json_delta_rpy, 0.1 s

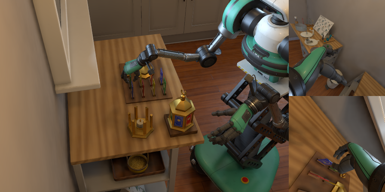R 534 -415 127, -8 -21 -97, 93 -36 0, 19, tips 15 30 124, 23 64 126, 6 64 125, -10 40 66, -21 39 60. L 534 217 392, 59 -56 -58, -70 -71 -3, 96, tips 15 12 123, 21 -106 124, 4 -106 125, -13 -107 122, -28 -104 102. Base. Camera 1137 772 1298, -36 -62 -70, -86 50 -1

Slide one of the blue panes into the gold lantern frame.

{"right": {"position": {"x": -0.6, "y": 0.8, "z": -4.4}, "rotation": {"roll": 0.4, "pitch": 0.3, "yaw": 0.0}}}
